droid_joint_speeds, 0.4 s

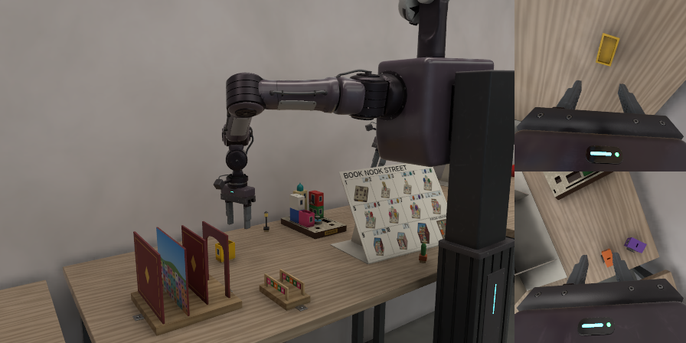R joints 97 68 -104 101 -68 12 54, 492 -294 213, 10 29 -95, 94 -34 0, 42. L joints 99 67 -123 96 -64 1 45, 447 389 115, 0 -1 -100, 96 28 0, 64. Torso joints 791. Base. Camera -689 1030 532, 83 -52 -19, -54 -84 -2

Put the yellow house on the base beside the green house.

[0.00, 0.00, 0.00, 0.00, -0.01, 0.00, 0.00, 0.62, -0.17, 0.19, 0.06, -0.24, 0.09, 0.01, -0.77, 0.42, -0.003, 0.000, 0.000, 0.000]
